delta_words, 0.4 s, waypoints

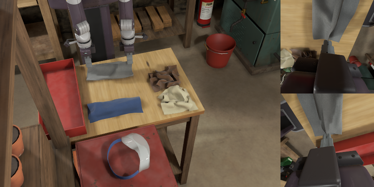R -296 1009 1139, 1 100 -5, 14 -5 -99, 2. L -83 1013 1163, 1 100 -6, -11 6 99, 3. Base. Camera 1874, -2 74 68, 100 3 0

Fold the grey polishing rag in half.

R left 4 down 25 away 23 tipnear 1 open 1 L left 2 down 24 away 21 tipnear 1 open 1 B500500500
